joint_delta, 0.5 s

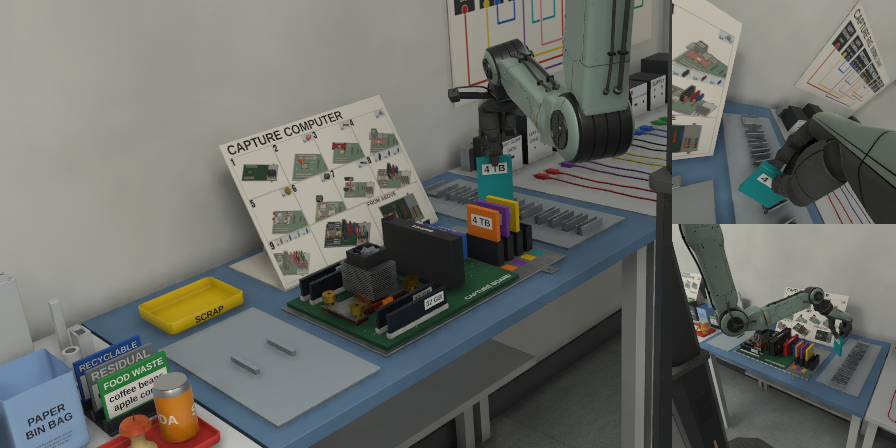R joints 30 1 101 -11 -60 16, 532 -281 956, 9 -7 -99, 71 -70 11, 5, tips 19 43 148, 31 66 150, 8 67 150, -13 52 67. Torso joints 828. Base. Camera -603 1010 1493, 74 -57 -36, -64 -76 -11

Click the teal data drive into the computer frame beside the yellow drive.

R398449577303356804495t501514495i498492497m500494497r500500500 B500500500
